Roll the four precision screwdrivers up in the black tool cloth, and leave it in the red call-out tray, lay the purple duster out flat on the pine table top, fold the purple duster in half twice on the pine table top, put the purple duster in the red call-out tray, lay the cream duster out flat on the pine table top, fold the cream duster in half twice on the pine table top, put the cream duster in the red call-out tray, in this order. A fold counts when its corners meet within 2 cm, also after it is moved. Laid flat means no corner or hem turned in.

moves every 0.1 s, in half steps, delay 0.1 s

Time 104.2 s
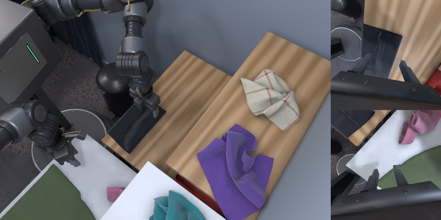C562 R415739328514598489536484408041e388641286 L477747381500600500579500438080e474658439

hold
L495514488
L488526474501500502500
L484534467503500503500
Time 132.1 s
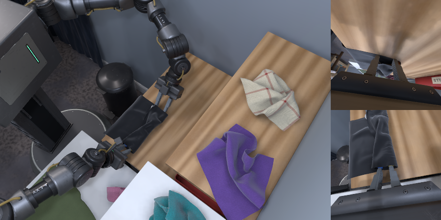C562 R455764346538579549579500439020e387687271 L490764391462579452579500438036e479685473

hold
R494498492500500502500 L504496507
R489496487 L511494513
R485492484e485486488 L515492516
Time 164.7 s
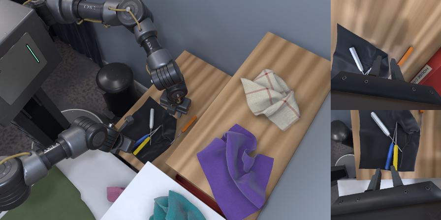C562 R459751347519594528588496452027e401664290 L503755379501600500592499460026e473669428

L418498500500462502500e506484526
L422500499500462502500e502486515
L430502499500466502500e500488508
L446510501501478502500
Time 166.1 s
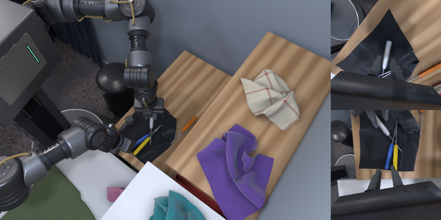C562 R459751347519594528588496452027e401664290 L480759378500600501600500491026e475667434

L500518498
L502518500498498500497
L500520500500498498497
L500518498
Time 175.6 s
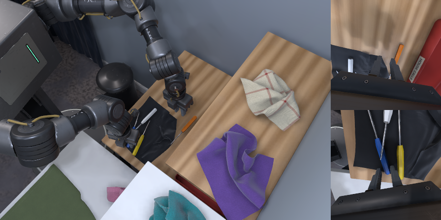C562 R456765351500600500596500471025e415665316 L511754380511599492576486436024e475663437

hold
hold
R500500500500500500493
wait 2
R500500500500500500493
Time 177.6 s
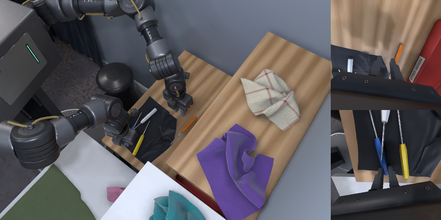C562 R454765353500600500591500458015e414666315 L511754380511599492576486436024e475663437

R487498509500514498500
R487500509500516500500
R489500510500516500500e501496504
R491500510500516500500
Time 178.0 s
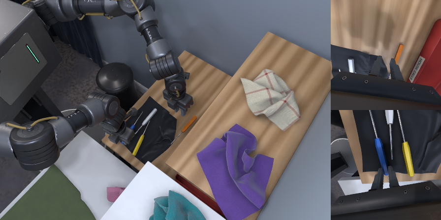C562 R451765354501600500587499450015e414666314 L511754380511599492576486436024e475663437

R491500510500516500500
R491500510500516500500 L500500500
R491500510500516500500
R493500511500516500500
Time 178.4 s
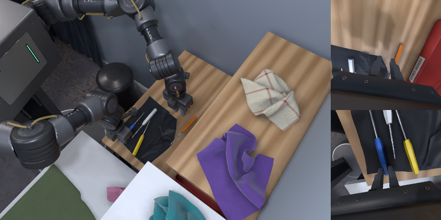C562 R450765356501600500580499440015e415666315 L511754380511599492576486436024e475663437

R495500513500514500500
R500500515500508500500
R505500514
R509500515
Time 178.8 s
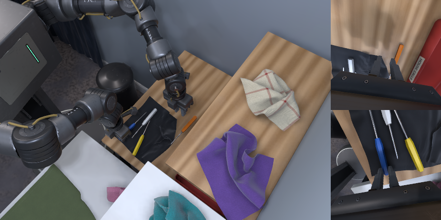C562 R449765359501600500574499433015e415667316 L511754380511599492576486436024e475663437

R511500515
R511500515
R511498513
hold
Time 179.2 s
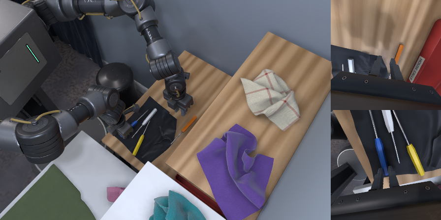C562 R451765362500600500574499433015e416668319 L511754380511599492576486436024e475663437

hold
R500500500
hold
hold
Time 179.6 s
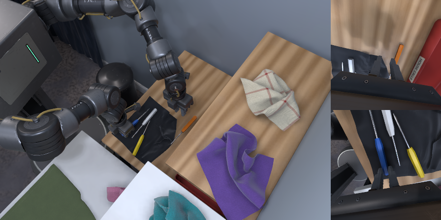C562 R452765363501600500574499433015e416668321 L511754380511599492576486436024e475663437

hold
hold
R500500500500502500510
R500500500500502500507
R500500500500500500500
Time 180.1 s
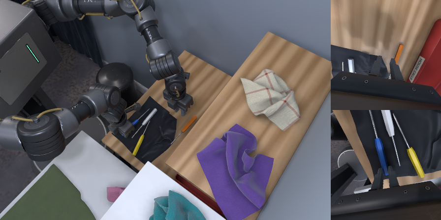C562 R452765363500600500574499433022e417668321 L511754380511599492576486436024e475663437

hold
hold
hold
hold
R499482498
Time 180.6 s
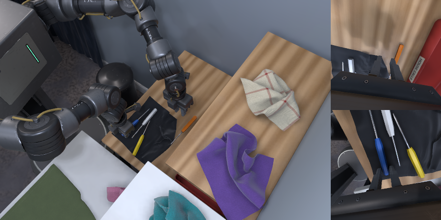C562 R452765363500600500574499433022e417668321 L511754380511599492576486436024e475663437

R499468496500500500503
R501460494
R504466493501498502500
R512476485501490502500
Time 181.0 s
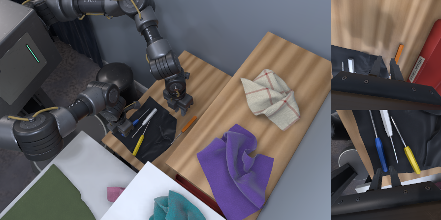C562 R452760362501600500574499433023e416664320 L511754380511599492576486436024e475663437

R520486476500482500500
R528492470500480500500
R529496468500478500500
R529498468500478500500
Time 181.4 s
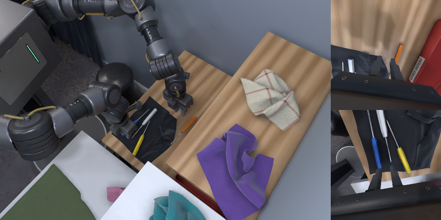C562 R457756357500600500581501442025e415661319 L511754380511599492576486436024e475663437

R529498466500478500500
R531498467500478500500
R528498470500480500500
R517498482500488498500
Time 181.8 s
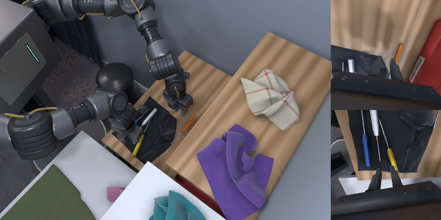C562 R463756350499600500590501456025e415661320 L511754380511599492576486436024e475663437

hold
R500498498498498500500
hold
R500500500500500500500
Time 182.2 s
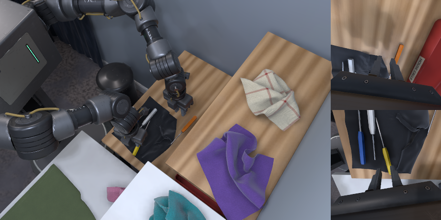C562 R464756349500600500591500460025e415661320 L511754380511599492576486436024e475663437

R502506500
R508514502
R511520505
R511524505
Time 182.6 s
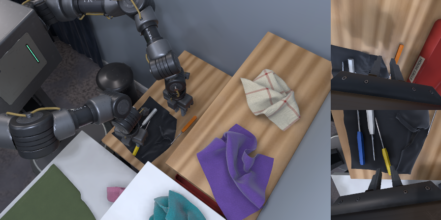C562 R465757349500600500591500459025e415662320 L511754380511599492576486436024e475663437

R507524504
R506522501
R502522500
R500522500
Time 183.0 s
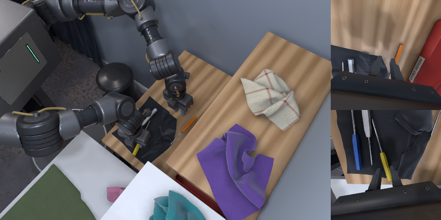C562 R467762350500600500591500459025e417666322 L511754380511599492576486436024e475663437

R500518500
R500510500
hold
hold
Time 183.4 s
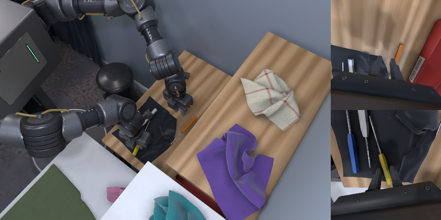C562 R467765349500600500591500459025e417668323 L511754380511599492576486436024e475663437

hold
R500500500500500500493
hold
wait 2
R500498500500500500493
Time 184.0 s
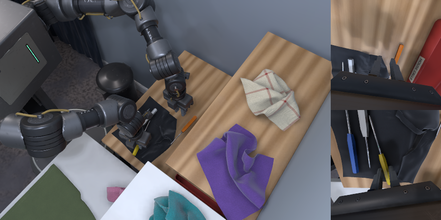C562 R467765349500600500591500459018e417668323 L511754380511599492576486436024e475663437

hold
hold
R500500502500500500494
hold
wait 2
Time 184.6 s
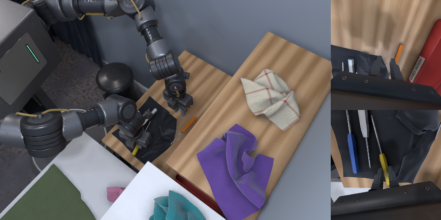C562 R467765350500600500591500459015e417668323 L511754380511599492576486436024e475663437

R500498502500506500500
R501494504498512500500
R502492509498514500500
R501492511500514500500
R502496515500516500500
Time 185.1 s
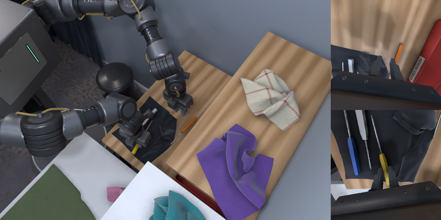C562 R467764351500600499588500453015e417668324 L511754380511599492576486436024e475663437

R502498517500516500500
R501500521500514498500
R501498521500514498500
R501500519500514500500
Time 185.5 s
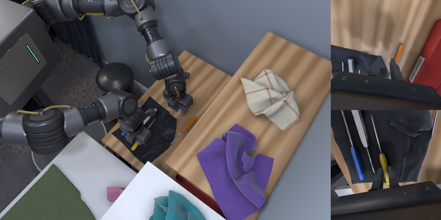C562 R468764355500600500582500443015e418669326 L511754380511599492576486436024e475663437

R501500519500514500500
R502502517500510500500
R502504515500506500500
R503506511
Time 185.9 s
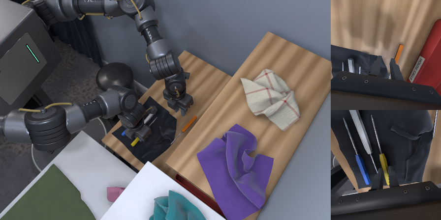C562 R468764358500600500577500437015e419670329 L511754380511599492576486436024e475663437

R502506509500502500500
hold
R501500502
hold
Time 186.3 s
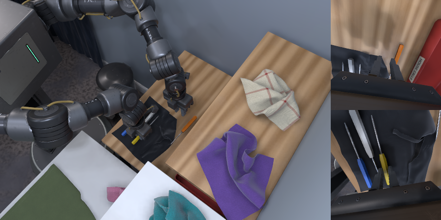C562 R468765360500600500577500436015e419671330 L511754380511599492576486436024e475663437

hold
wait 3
R498500500500500500510
R498500500500500500506
R500500500
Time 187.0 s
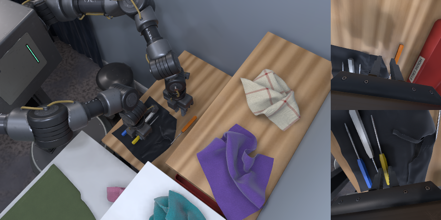C562 R468765360500600500577500436020e419671330 L511754380511599492576486436024e475663437

hold
hold
hold
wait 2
R498482500500500500503 L509504490501502502500
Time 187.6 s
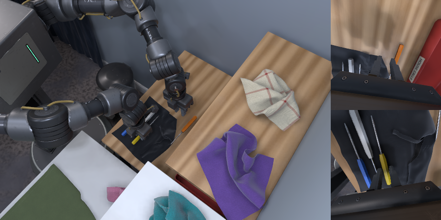C562 R469765360500600500577500436021e419671331 L511754380511599492576486436024e475663437

R497466497 L518510480503502505500
R493458494 L521514474503502505500
R485462492502500500504 L522516477505502505500
R473470491507502498500 L524514477
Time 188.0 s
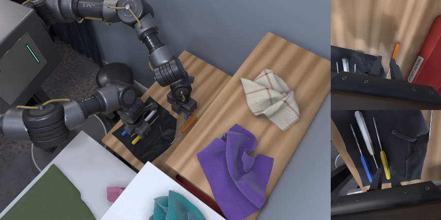C562 R467758359500600500577500436025e418666328 L515756376507600494575491435024e472668427

R460478488510502492500 L522514479503502503500
R450482485513502489500 L512508485e487530462
R442484485516500487500
R442486485515500489500 L500500500500500500500
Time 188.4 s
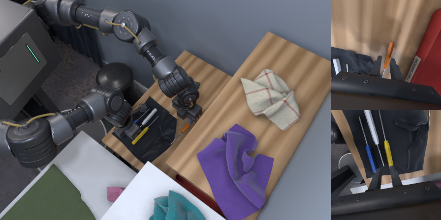C562 R458754356508599508576500435025e412663310 L518758373505600495575493434024e470673419

R441488487515500489503
R442490485515502489500
R446490486515502489500
R464492489
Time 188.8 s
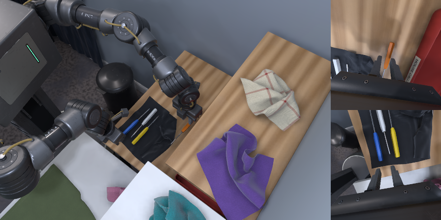C562 R447752354515597517575500434028e405663296 L518758373505600495575493434024e470673419

R486496497504500499500
hold
hold
hold
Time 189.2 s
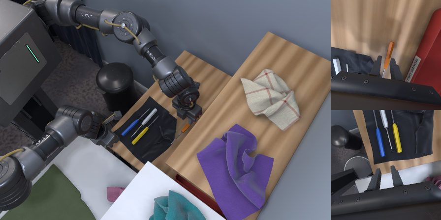C562 R445751353516597520575501434028e402664290 L518758373505600495575493434024e470673419

hold
hold
hold
L500508498
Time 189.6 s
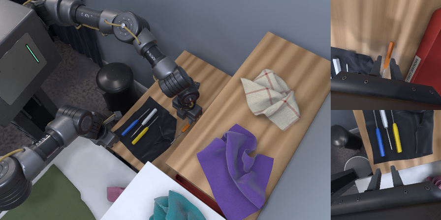C562 R444751353516597520575501434028e402664290 L518758373505600495575493434024e470673419

L501518494
L502524490500502498500
L504522491
L502522492
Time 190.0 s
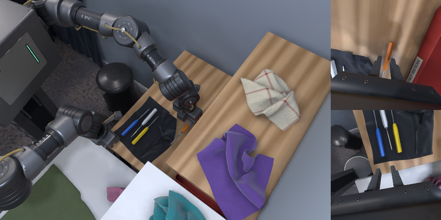C562 R444751353516597520575501434028e402664290 L518762372506600496574493433024e469677416

L501520494498500500500
L501512496
hold
L500500500
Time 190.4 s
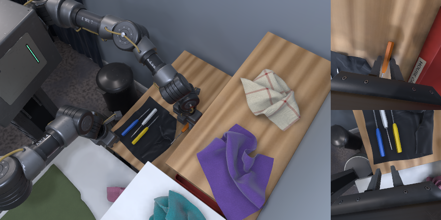C562 R444751353516597520575501434028e402664290 L518765371506600495574492433024e469679415

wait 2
L500500500500500498496
hold
L500500500500500500500
L500500500500500500496
hold
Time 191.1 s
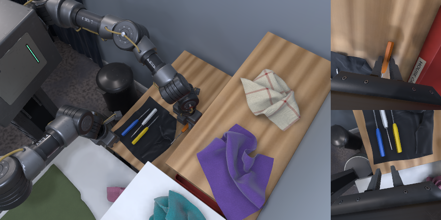C562 R444751353516597520575501434028e402664290 L518765371507600495574491433020e469679415

L500498500500500500496
hold
L500500500500500500496
hold
